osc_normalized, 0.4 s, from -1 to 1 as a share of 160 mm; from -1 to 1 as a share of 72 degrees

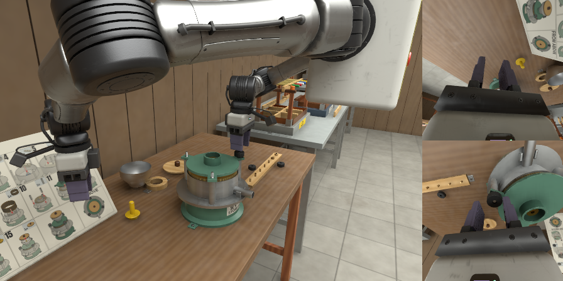R 291 52 202, 1 0 -100, -5 100 0, 39. L 465 484 189, 0 0 -100, 73 -69 0, 30. Base. Camera -71 789 505, 50 -79 -34, -84 -54 1

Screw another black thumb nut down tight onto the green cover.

[0.060, -0.212, 0.051, 0.002, -0.001, 0.350, -0.12, 0.000, 0.000, 0.000, 0.000, 0.000, 0.000, 0.37, 0.000, 0.000, 0.000]
